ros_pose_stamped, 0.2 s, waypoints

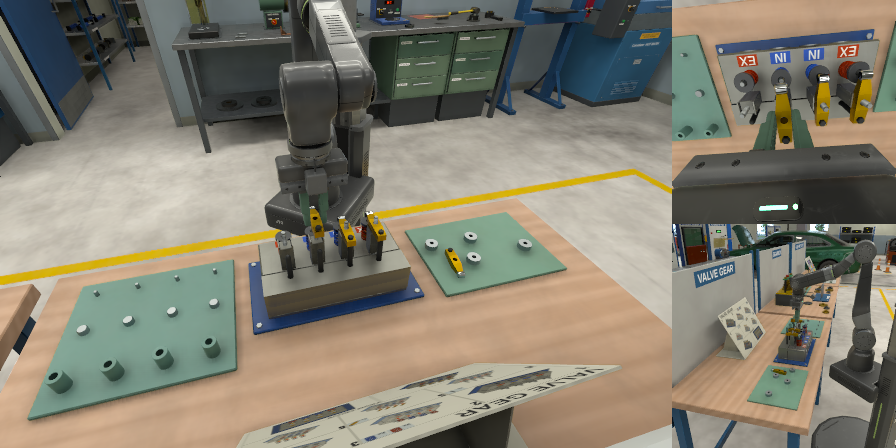R 396 188 181, 0 0 -100, -64 77 0, 19. Base. Camera 819 437 561, -70 -34 -63, -43 90 -1
pose: {position: {x: 0.3963, y: 0.1881, z: 0.1810}, orientation: {x: -0.341, y: 0.940, z: 0.002, w: 0.001}}
gripper: {position: 0.0186}
base: {forward: 0.0000, left: 0.0000, turn_left: 0.000}

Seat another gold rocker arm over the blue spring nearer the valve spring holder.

pose: {position: {x: 0.3967, y: 0.1883, z: 0.1772}, orientation: {x: -0.341, y: 0.940, z: 0.002, w: 0.001}}
gripper: {position: 0.0156}
base: {forward: 0.0001, left: 0.0000, turn_left: 0.000}
